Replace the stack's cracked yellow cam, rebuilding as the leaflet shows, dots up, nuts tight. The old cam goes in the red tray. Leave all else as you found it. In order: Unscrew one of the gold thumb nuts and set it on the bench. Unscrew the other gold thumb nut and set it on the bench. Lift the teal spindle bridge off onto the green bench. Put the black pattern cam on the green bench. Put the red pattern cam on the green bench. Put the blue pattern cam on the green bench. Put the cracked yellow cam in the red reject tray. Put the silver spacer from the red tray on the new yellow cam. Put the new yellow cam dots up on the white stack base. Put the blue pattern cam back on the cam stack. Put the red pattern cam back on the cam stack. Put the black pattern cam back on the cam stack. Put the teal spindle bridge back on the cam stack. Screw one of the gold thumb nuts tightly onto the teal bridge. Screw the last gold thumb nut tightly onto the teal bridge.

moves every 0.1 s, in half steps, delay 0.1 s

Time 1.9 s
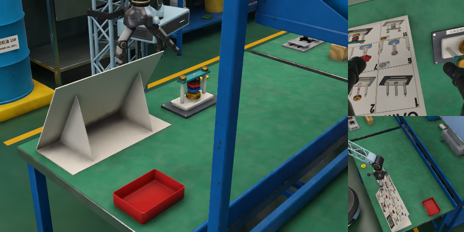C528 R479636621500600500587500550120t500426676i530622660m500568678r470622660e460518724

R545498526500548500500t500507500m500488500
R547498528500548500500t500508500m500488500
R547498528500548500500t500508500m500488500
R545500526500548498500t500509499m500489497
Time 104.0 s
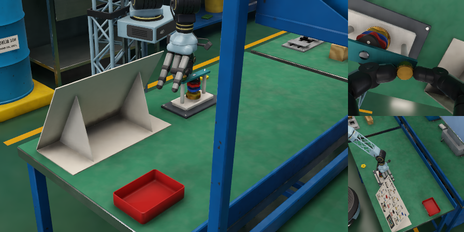C528 R514661633499600498456497410021t500475658i530622660m500519659r470618663e493520722

R500500498500414500500t500509496i500492506m500487494r500494504
R500498498500404500500i500492506r500496502
R500498498500402500500i500492506m500488495r500498501
R502500498500402500500i500492505r500501499
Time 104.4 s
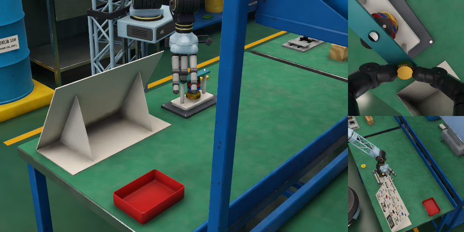C528 R514661632500600497515497401019t500476657i530613667m500518659r470606672e487520720

R502500498500402500500t500509496i500493505
R502500498500402500500
R502500498500402500500i500496502r500505497e453510484
R502500498502404500500i500501499
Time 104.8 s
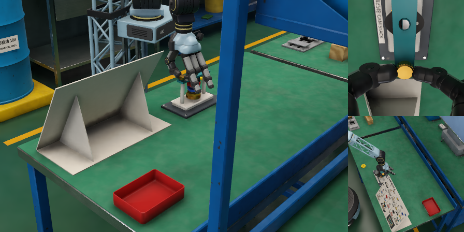C528 R514661632502600497576497435019t500476657i530606672m500518659r470603673e480521718

R502500498502404500500
R502500500500402500500i500498501
R502500500500408500500
R502496500502442500500
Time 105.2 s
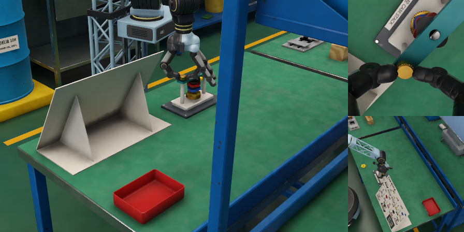C528 R515661632503600499600497498019t500477657i530605672m500519659r470608670e471523715

R502492500502478500500
R500492500
Ri500498501m500487494
hold
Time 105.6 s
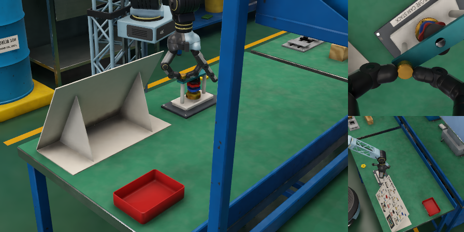C528 R515660632503600500599497516019t500477657i530602674m500519660r470608670e468524714

hold
Ri500505497r500503498
Ri500509495
Ri500509495r500503498
Ri500509494r500503498
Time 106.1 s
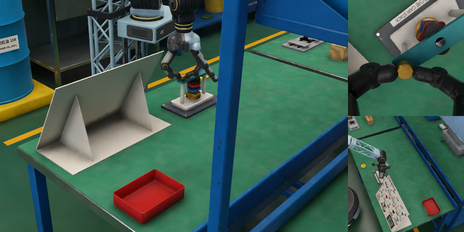C528 R515660632503600500599497516019t500477657i530607671m500519660r470610669e468524714

Rr500503498
Rr500503498
Rr500503498
Rr500503498
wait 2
R506488496
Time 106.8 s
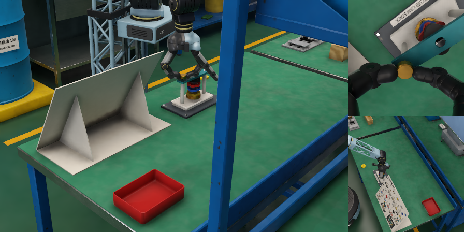C528 R515660632503600500599497516019t500477657i530610669m500519660r470615665e468524714

R515482487
R539494470
R558516456500502500500
R566538449
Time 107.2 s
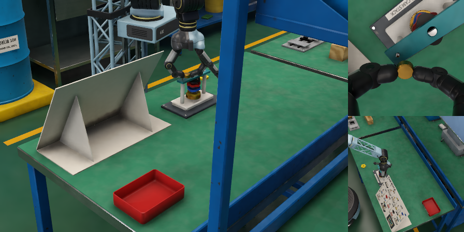C528 R520658628503600500599497516019t500477657i530610669m500519660r470615666e470525713

R562552453
R555562464498496500500
R553570468498494500500e528556445
R547576472
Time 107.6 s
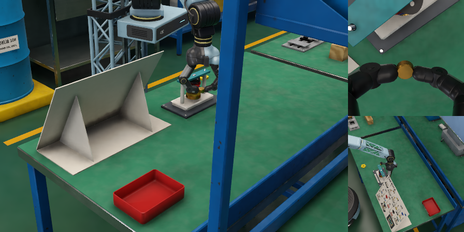C528 R532669619502600501599497516019t500477657i530610669m500519660r470615666e477535701

R539580476
R533580481
R523576487498502500500
R512554494
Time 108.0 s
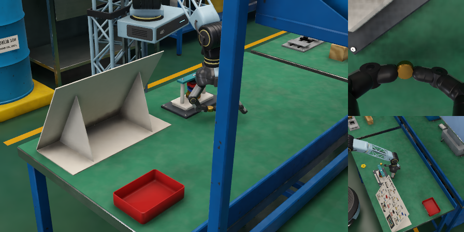C528 R540686614502600501599498517019t500477657i530610669m500519660r470615666e483547691

R504530498
hold
Rr500503497
hold
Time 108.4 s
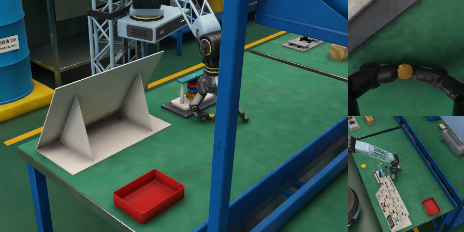C528 R541691613503600501599497516019t500477657i530611668m500519660r470615666e485552687

Ri500504497
R500502502t500506497i500502499m500490496r500503498
R500502502500502502500t500502499i500501499m500496499r500502498
Rt500499500i500499501m500499500r500501499
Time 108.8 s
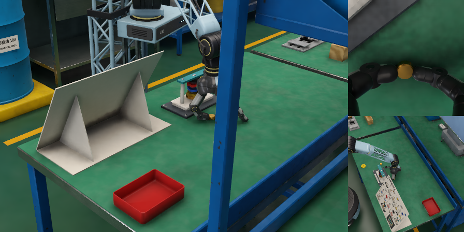C528 R541691614503600501599497516019t500477657i530613667m500519660r470614666e485552687

Rm500500499
Rt500499500i500496503m500500499r500498501
Rt500499500i500498501m500501499r500496503
R500500500t500497499i500498501m500503499r500499501
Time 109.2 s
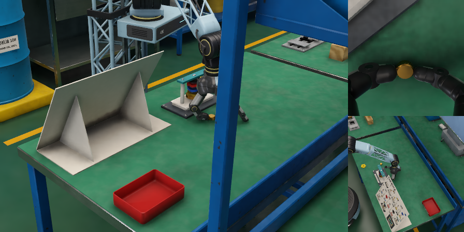C528 R541691614503600501599497516023t500475658i530612667m500521660r470613666e485552687

Rt500493500i500503498m500508499r500502499
R498496500i500507495m500508500r500509493
R498484500t500496501i500513489r500509492
R500466502i500512490
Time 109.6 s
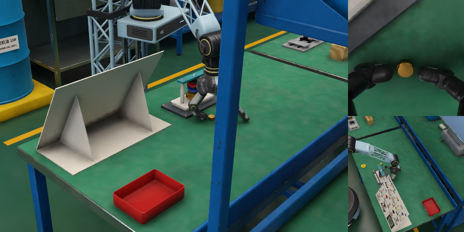C528 R541691614503600501599497516035t500469657i530614666m500528660r470618663e485552687

R499442512498504500500r500505496
R495422522500512500500i500505496r500508493
R489410534500520500500t500501500i500503497
R486410543500528500500r500504496
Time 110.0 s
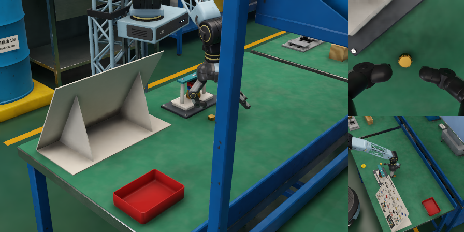C528 R540678617503600500599497510037t500468658i530623658m500529660r470622659e484544693

R478416551500540500500
R470422559502550500500r500501499
R463438568502562500500r500504496
R455454576502572500500e493436582
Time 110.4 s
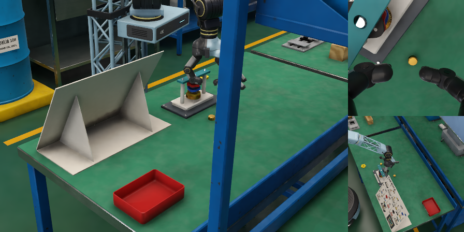C528 R536661628503600498598496480037t500469658i530625657m500529660r470622660e483529708

R449468582502578500500r500503497
R447478578502572500500r500504497
R466488549502546500500
R487496519r500502498
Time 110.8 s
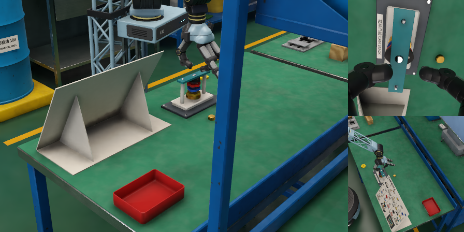C528 R526655643503600497575496434037t500469658i530625657m500529660r470624658e482517725

hold
hold
R502520498502500502500
R504542496504500502500
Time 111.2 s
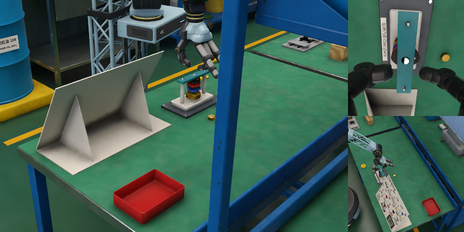C528 R525655644503600498573496432037t500469658i530625657m500529660r470625657e482515728

R504544496
R502526500
R500508502
hold
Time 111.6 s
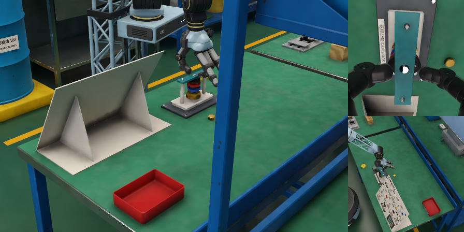C528 R525662644502600500573498432037t500469658i530625657m500529660r470625657e484518722

hold
hold
Rt500502500m500499500
Rt500505500m500495500
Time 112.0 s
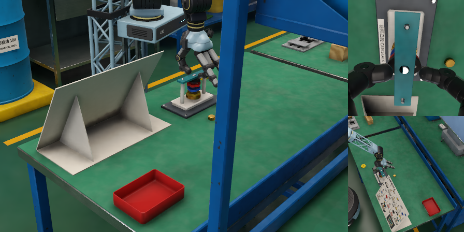C528 R525663644502600499573498432037t500469658i530625657m500529660r470625657e484519722

Rt500508500m500492500
Rt500510500m500489500
Rt500500499i500499501m500498499r500499501
Rt500503497i500495505m500494496r500494505
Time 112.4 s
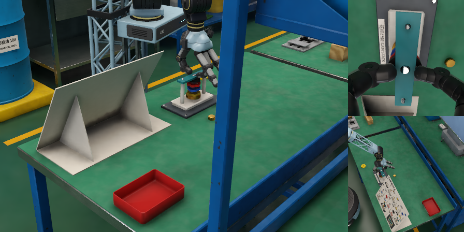C528 R525663644502600499573498432023t500475659i530625657m500521660r470625657e484518722

Rt500508494i500493506m500487491r500493506
Rt500512493i500493506m500483490r500493506
Ri500492506r500492506
Rt500515493i500492506m500480490r500492506
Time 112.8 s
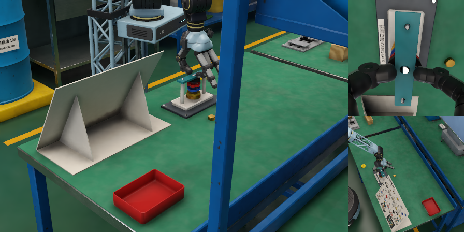C528 R525663644502600499573498432023t500475658i530618663m500520658r470618663e484519722

R500498500i500492506r500492506
R500496500i500492505r500492505
R500492500t500515492i500492505r500492505
R500484500
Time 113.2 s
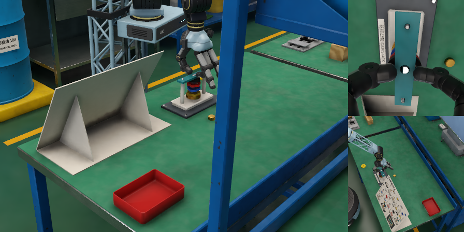C528 R525662644502600499573498432022t500475658i530608670m500520659r470608670e484518722

R500480500i500494503r500493504
R500486500
R500494500i500495502
Ri500495502r500497501
